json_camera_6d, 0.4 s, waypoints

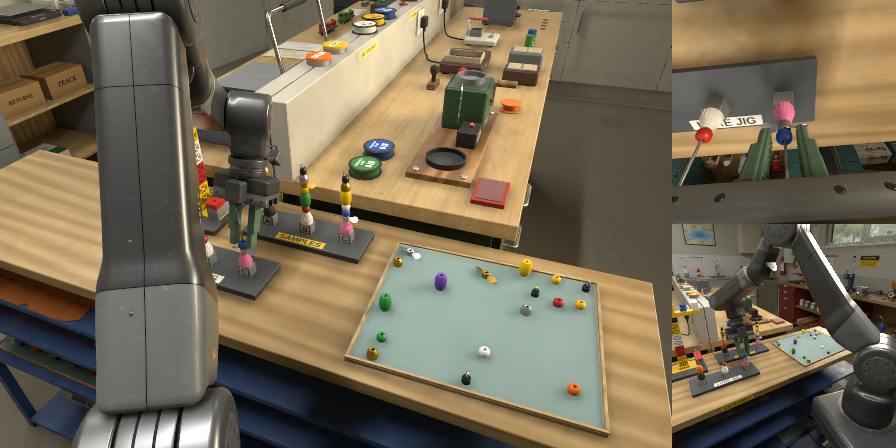R -170 27 889, -11 95 28, 92 21 -34, 25. Base. Camera 624, -3 -82 -58
{"arm": {"position": [-0.170, 0.027, 0.889], "rotation": [0.382, -0.215, 0.899, 0.917, 0.208, -0.340], "gripper": 0.025}, "base": [0.000, 0.000, 0.000]}

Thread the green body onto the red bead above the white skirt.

{"arm": {"position": [-0.170, 0.026, 0.888], "rotation": [0.382, -0.216, 0.899, 0.917, 0.209, -0.339], "gripper": 0.025}, "base": [0.000, 0.000, 0.000]}
